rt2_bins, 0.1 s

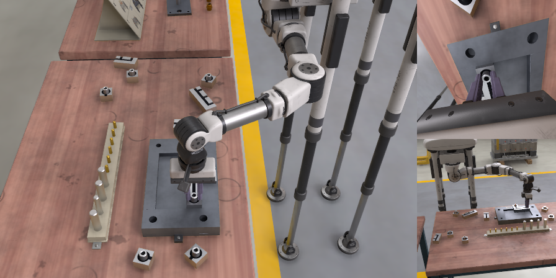R 552 543 920, 0 0 -100, 100 -5 0, 19. Base. Camera 562 1334 1895, -4 -71 -70, -100 7 -1

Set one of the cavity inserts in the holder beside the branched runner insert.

0 128 128 127 128 128 128 255 128 128 128
